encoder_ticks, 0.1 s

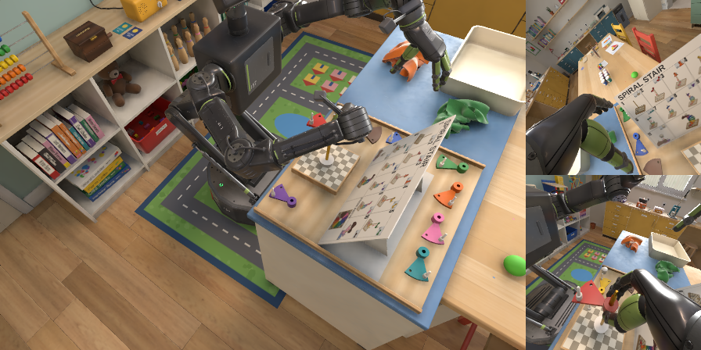R joints 92 32 -62 71 125 -103 -28, 449 -122 968, -40 1 -92, 1 100 0, 22, tips 15 26 124, 24 63 126, 6 64 125, -10 43 56, -22 42 51. L joints 116 6 -70 52 70 -98 43, 589 32 1101, 0 0 -100, -100 0 0, 96, tips 15 12 123, 21 -106 124, 4 -106 125, -13 -107 122, -28 -104 102. Torso joints 227. Base. Camera 687 -735 1713, -35 41 -84, 82 58 -6
3095,2407,1342,2854,3471,872,1732,22,15,26,124,24,63,126,6,64,125,-10,43,56,-22,42,51,3373,2112,1246,2636,2846,938,2536,96,15,12,123,21,-106,124,4,-106,125,-13,-107,122,-28,-104,102,227,0,0,2048

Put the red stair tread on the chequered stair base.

3051,2425,1336,2888,3453,902,1712,8,16,40,121,23,56,124,6,58,122,-10,44,55,-22,42,51,3373,2112,1246,2635,2846,938,2536,96,15,12,123,21,-106,124,4,-106,125,-13,-107,122,-28,-104,102,227,0,0,2048
